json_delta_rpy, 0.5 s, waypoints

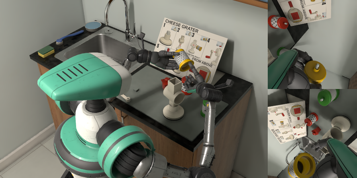R 516 36 310, 15 94 31, 23 27 -94, 89, tips 15 -5 124, 24 99 126, 6 99 125, -10 40 66, -22 39 59. L 528 125 339, 49 -82 31, -67 -13 73, 52, tips 14 -14 124, 21 -81 125, 4 -82 126, -13 -78 122, -27 -77 109. Base. Camera -317 -853 1201, 40 66 -63, 84 -54 -4

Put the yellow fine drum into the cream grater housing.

{"right": {"position": {"x": 5.5, "y": 31.1, "z": 11.5}, "rotation": {"roll": -0.3, "pitch": 0.2, "yaw": 0.8}, "grip": 0.84, "thumb": {"thumb_x": 0.0, "thumb_y": 5.9, "thumb_z": 0.5}, "index": {"index_x": 0.0, "index_y": -5.0, "index_z": -0.1}, "middle": {"middle_x": 0.5, "middle_y": -7.4, "middle_z": 0.0}, "ring": {"ring_x": 0.1, "ring_y": 0.1, "ring_z": -0.1}, "little": {"little_x": 0.7, "little_y": 0.0, "little_z": 0.0}}, "left": {"position": {"x": 0.1, "y": 0.2, "z": 0.1}, "grip": 0.39, "thumb": {"thumb_x": 1.8, "thumb_y": -37.0, "thumb_z": -10.0}, "index": {"index_x": -0.5, "index_y": 20.7, "index_z": -3.4}, "middle": {"middle_x": 0.0, "middle_y": 13.5, "middle_z": -2.7}, "ring": {"ring_x": 0.9, "ring_y": 7.4, "ring_z": -1.2}, "little": {"little_x": 0.0, "little_y": 0.1, "little_z": 0.0}}, "base": {"forward": -0.1, "left": -0.1, "turn_left": 0.0}}
